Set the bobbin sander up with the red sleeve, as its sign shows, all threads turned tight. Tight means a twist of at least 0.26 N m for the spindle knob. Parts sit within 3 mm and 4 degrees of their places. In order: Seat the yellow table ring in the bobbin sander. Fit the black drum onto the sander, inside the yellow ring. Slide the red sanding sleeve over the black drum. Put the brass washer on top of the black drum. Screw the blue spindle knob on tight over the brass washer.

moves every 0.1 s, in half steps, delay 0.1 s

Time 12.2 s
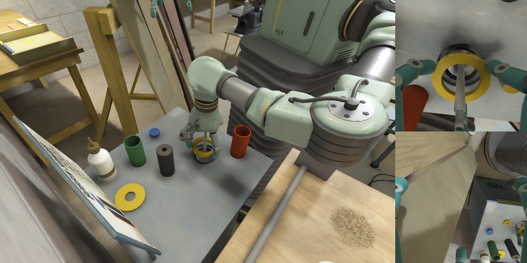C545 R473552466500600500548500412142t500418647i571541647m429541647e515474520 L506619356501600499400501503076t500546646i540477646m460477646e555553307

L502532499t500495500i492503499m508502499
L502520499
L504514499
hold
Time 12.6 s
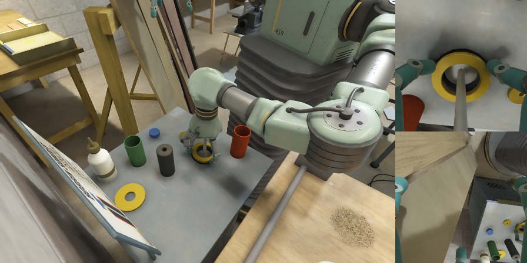C545 R473552466500600500548500412142t500418647i571541647m429541647e515474520 L506624356501600500400501503075t500546646i540477646m461477646e555556307

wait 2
Lt500498500i496501500m504502500
Lt500499500i500500501m500500501
Lt500501500i501499500m499499500
Lt500503500i502499500m498498500
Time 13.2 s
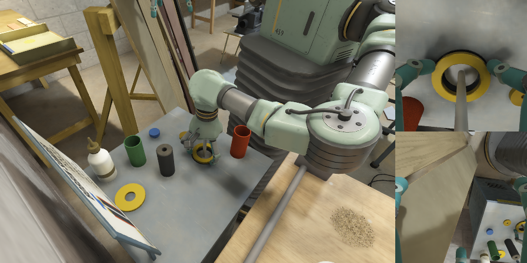C545 R473552466500600500548500412142t500418647i571541647m429541647e515474520 L506625356500600500400500503077t500546647i540477646m460476646e556556307

Lt500504500i504498500m497498500
Lt500505500i505497500m496497500
Li506497500m495497500
Li505497500m495498500
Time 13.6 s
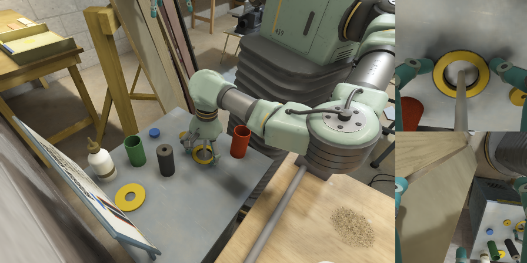C545 R473552466500600500548500412142t500418647i571541647m429541647e515474520 L506625356501600500400501503085t500551647i544475646m457474646e556556307

Li504498501
Li503498501m497499501
Li503498501
Lm500500501
Lm501501500
L502502499
Li501499500
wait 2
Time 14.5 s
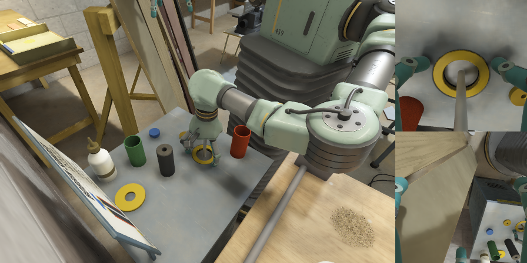C545 R473552466500600500548500412142t500418647i571541647m429541647e515474520 L506625356501600500400501503090t500552647i547473647m454473647e555556307

L502488499t500492500i493504500m507504500
L502470499t500488500i490506500m510506500
L502436500t500488500i490506500m510506500
L502404500t500495500i490506500m509505500
L504376501t500496500i496503500m504502500e494430492
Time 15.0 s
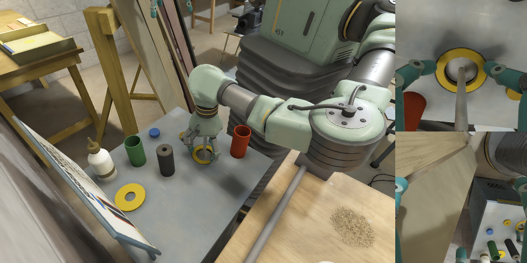C545 R473552466500600500548500412142t500418647i571541647m429541647e515474520 L506618356500600500400500503066t500540647i536479647m464480647e555552306

L502364500t500497500i496502500m504502500
L500370498t500493498i493504498m507504498
L495386495t500499500i498501500m502501500
L473416483500500500500
